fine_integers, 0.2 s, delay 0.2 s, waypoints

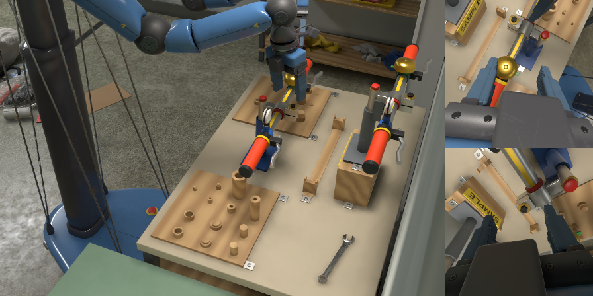R 665 -21 253, 14 4 -99, -91 40 -11, 70. L 610 120 307, 20 -59 -78, -95 -32 0, 58. Base. Camera 1016 -1218 1088, -32 70 -64, 91 40 -1
66464,-2145,25333,-16438,25097,-582,6980,61039,11965,30705,21512,-15495,7466,5803,0,0,0

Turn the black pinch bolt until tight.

63491,-6079,30489,-14069,22693,-1808,6980,61008,11914,30728,21501,-15551,7472,5803,1,-21,-2
